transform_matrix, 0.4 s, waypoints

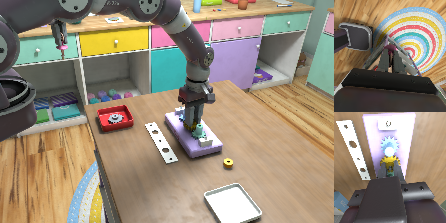R 557 -302 61, -1 1 -100, 93 -38 -1, 21. L 492 262 212, 0 0 -100, 100 0 0, 14. Base. Camera -119 -693 594, 68 50 -54, 61 -80 3
right matrix: 0.379 0.925 -0.011 0.557 0.925 -0.379 0.007 -0.302 0.002 -0.013 -1.000 0.061; gripper: 0.021
left matrix: 0.003 1.000 0.005 0.492 1.000 -0.003 -0.005 0.262 -0.005 0.005 -1.000 0.212; gripper: 0.014
base: 0.000 0.000 0.000

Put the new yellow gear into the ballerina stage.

right matrix: 0.379 0.925 -0.009 0.558 0.925 -0.379 0.006 -0.302 0.002 -0.011 -1.000 0.056; gripper: 0.000
left matrix: 0.003 1.000 0.004 0.493 1.000 -0.003 -0.004 0.262 -0.004 0.004 -1.000 0.212; gripper: 0.009
